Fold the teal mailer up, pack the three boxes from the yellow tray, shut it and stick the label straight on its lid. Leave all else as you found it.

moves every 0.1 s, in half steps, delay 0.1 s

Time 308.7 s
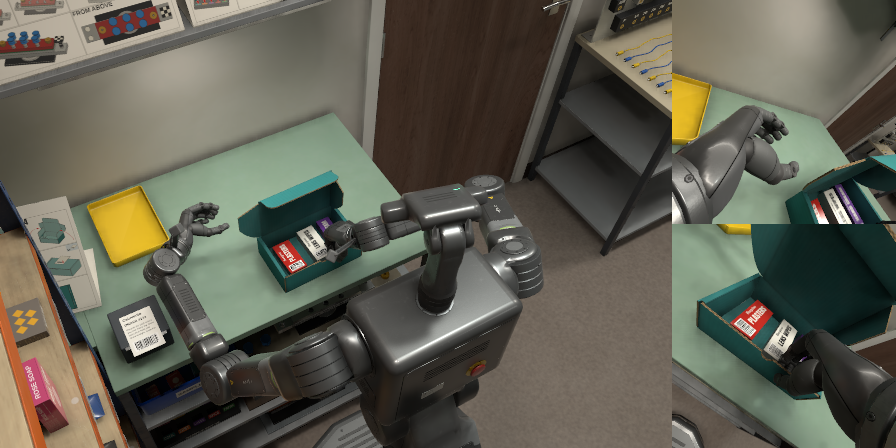C551 R508859512499600502438498579002t515538625i521554626m504555626r487555622l472557609e598812523 L434837524580534550552504415045t515483624i521423625m504424625r487423621l473420610e451840416

Rt500500499i500497499m500495500r500495500l500495500
Rt502518493i499490496m500497498r500494500l500494500
Rt504534483i498482491m500494495r500495500
Rt506546473i498478488m500491494
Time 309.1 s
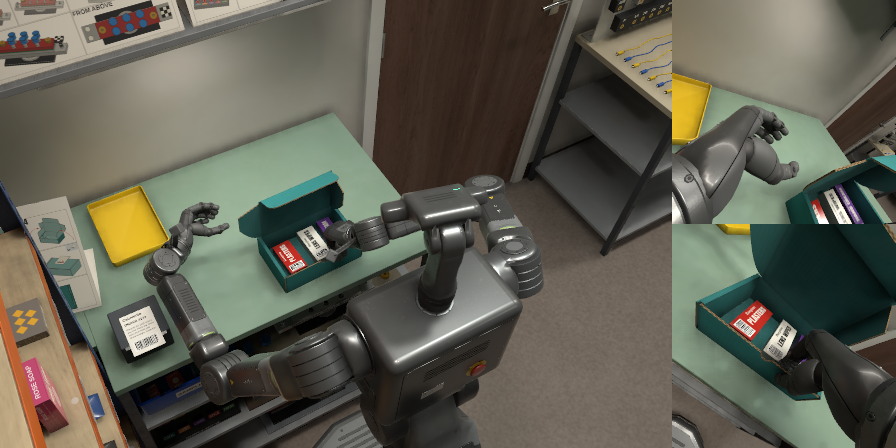C551 R508859513499600502439498579000t516539625i522551626m504551624r487550622l472551610e598812523 L434837524580534550552504415045t515483624i521423625m504424625r487423621l473420610e451840417

Rt506544473m501492495r501494497
Rt505542475i494475487r502492496l500499500
Rt505541475i496474486m501491495r502491496
Rr502492496
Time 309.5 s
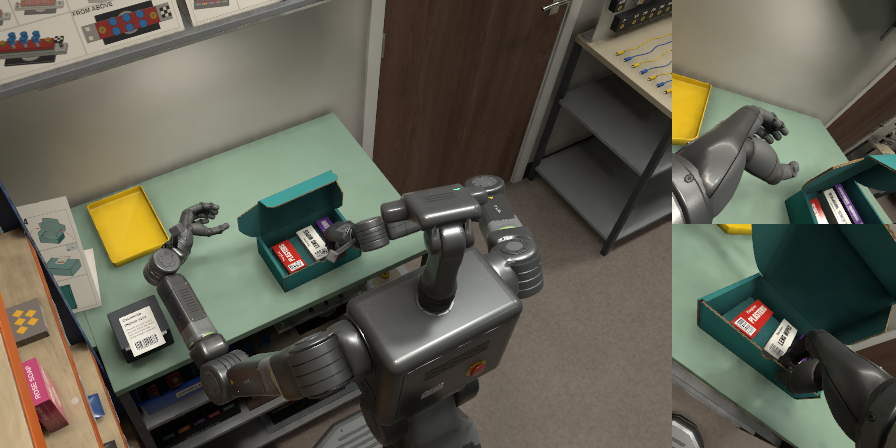C551 R508859512499600502438498579000t516541624i522553626m505552624r487550622l472550609e598812523 L434837524580534550552504415045t515483624i521423625m504424625r487423621l473420610e451840417

R506496501 L504498500
hold
hold
hold
